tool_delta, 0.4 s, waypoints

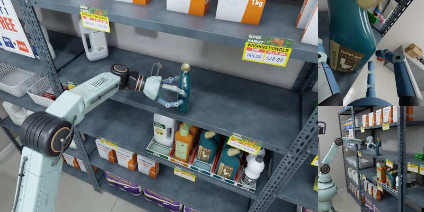R 86 585 673, 95 27 -13, -14 0 -99, 87, tips 0 -113 127, 18 11 147, -18 11 147. Base. Camera 1071, 0 69 72, 100 0 0

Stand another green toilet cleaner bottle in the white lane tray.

R503500512500500500499t500500500i500500500m500500500 B500500500
